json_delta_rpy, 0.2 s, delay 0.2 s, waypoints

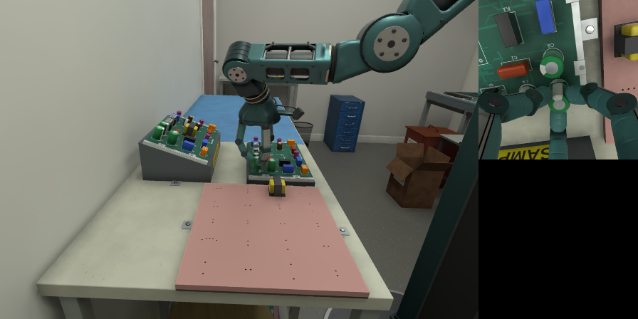R 389 -324 831, -1 0 -100, 91 42 -1, 15, tips 0 -15 151, 15 9 151, -13 7 152. Base. Camera 696 234 1100, -38 -83 -40, -91 41 3

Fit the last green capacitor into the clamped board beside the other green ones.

{"arm": {"position": {"x": 0.0, "y": 0.0, "z": -16.0}, "rotation": {"roll": 0.1, "pitch": -0.8, "yaw": 0.0}, "thumb": {"thumb_x": 0.0, "thumb_y": 24.0, "thumb_z": -14.0}, "index": {"index_x": -29.0, "index_y": -19.0, "index_z": -23.0}, "middle": {"middle_x": 30.0, "middle_y": -17.0, "middle_z": -22.1}}}
